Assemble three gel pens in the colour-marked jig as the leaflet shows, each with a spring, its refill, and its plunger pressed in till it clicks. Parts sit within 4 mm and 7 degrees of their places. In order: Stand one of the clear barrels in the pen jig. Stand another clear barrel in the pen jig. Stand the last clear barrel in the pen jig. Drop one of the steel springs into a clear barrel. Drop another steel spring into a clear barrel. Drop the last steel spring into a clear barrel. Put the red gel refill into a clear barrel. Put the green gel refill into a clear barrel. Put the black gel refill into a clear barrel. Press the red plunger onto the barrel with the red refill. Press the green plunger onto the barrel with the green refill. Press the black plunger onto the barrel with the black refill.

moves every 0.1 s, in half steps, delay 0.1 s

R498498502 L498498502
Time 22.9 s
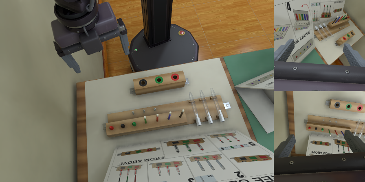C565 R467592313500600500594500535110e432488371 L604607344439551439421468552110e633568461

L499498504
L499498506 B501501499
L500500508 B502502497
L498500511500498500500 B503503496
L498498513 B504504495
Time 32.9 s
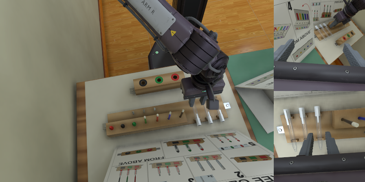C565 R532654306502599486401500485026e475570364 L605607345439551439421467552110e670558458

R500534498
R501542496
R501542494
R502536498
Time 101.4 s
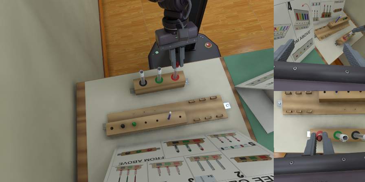C565 R516636333509592463403500478026e439549379 L604607345439551439421467552110e670557458

hold
hold
hold
R500498502
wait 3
R498474500
R495448497500502500500
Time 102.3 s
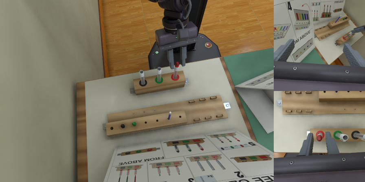C565 R517635333509592463403500477026e439549379 L604607345439551439421467552110e670557458

R485428485500504500500
R469424470500508500500
R451452449502514500500
R437488433502516500500
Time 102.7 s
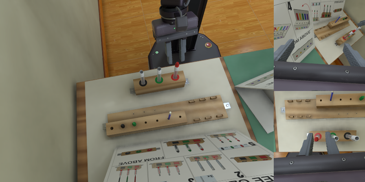C565 R512620327507592462402501482026e437543379 L605607345439551439421467552110e670557458

R430518427500516500500
R432538428500514500500
R437550433500512502500
R442556436500512500500
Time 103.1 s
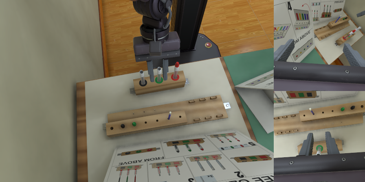C565 R497626311503593463400500494026e436543380 L604607345439551439421467551110e670557458

R445562440500512500500
R444568444498512500500
R448570447498514500500
R456568454500514500500
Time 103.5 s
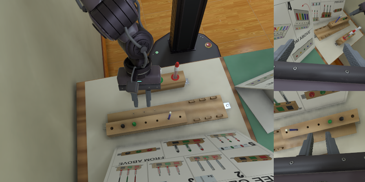C565 R484640297499593463400500504026e441549377 L604607345439551439421467551110e670557458

R469558468500514500500
R482544481498512500500
R493522493
hold
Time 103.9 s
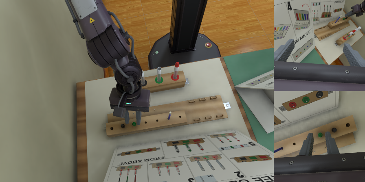C565 R478652290496593463401500513026e445553374 L604607344439551439421467551110e670557458

R500498502500502500500
hold
hold
hold
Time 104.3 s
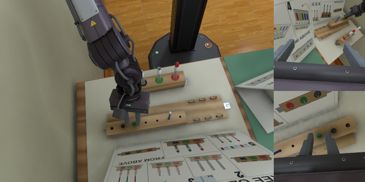C565 R478652290495593464401500514026e446553374 L604607345439551439421467552110e670557458

hold
R500512502498498500500
R500526502
R502530502
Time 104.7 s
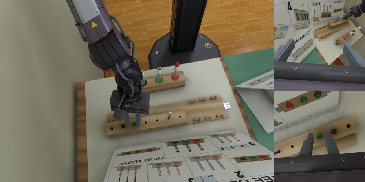C565 R478655290495593463401500513026e446554373 L604607345439551439421467552110e670557458

R500524502500500502474
R501516504
hold
R500500502
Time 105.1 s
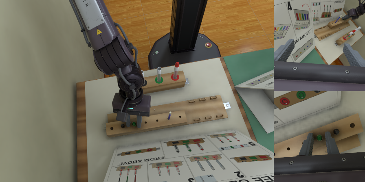C565 R479659290495593463401499513026e448556373 L604607345439551439421467551110e670557458

hold
hold
hold
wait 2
R500478502
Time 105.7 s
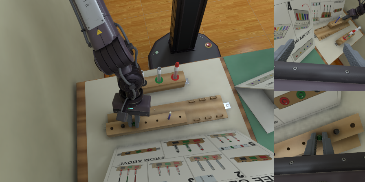C565 R479659290495593463401499513012e448556373 L604607345439551439421467552110e670557458

R501456506e484476501
R511442522500496498500
R523438542500492498500
R532440559500492500500
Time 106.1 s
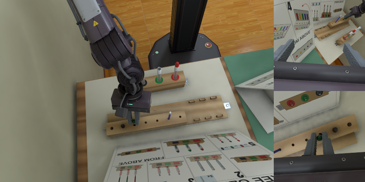C565 R480649293496593463401500511012e442550376 L604607344439551439421467552110e670557458

R538446568500492500500
R541452571502492500500
R541458571502494500500
R541460573500494500500
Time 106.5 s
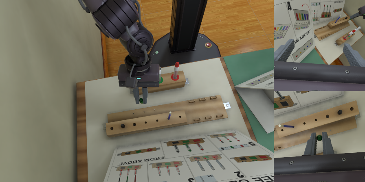C565 R489638308498593463400500505012e436545382 L604607345439551439421467552110e670557458

R542464575500494502500
R541470573500492502500
R539478570502492500500
R529492553502492500500
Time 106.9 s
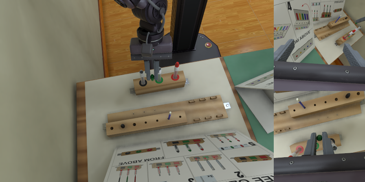C565 R498630324500593462400500499012e434544385 L604607345439551439421467552110e670558458

R519504535500492500500
R512506518
hold
R500500502
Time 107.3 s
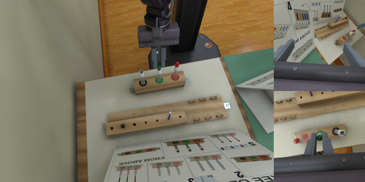C565 R502630331501593463400500495012e434544385 L604607345439551439421467552110e670558458

hold
R498500502
R498506502
R498512502
R498514500
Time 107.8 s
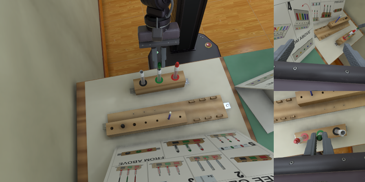C565 R502632331501593463400500495012e434545386 L604607345439551439421467552110e670557458

R498512500
hold
hold
hold
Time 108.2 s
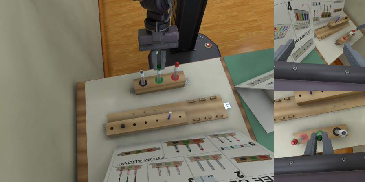C565 R502634330501593463400500495012e434545386 L604607345439551439421467552110e670558458

R498508502
R498514502
R500516502
R499518504
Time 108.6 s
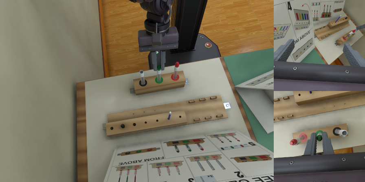C565 R502635330501593462400500495012e434546386 L604607345439551439421467552110e670557458

R499518504
hold
R496506503
R496496503
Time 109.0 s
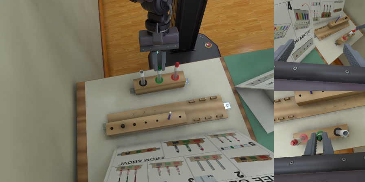C565 R502636331501592462400500495012e434546386 L605607345439551439421467552110e670558457

R496488503
R498480502
R499484504
hold
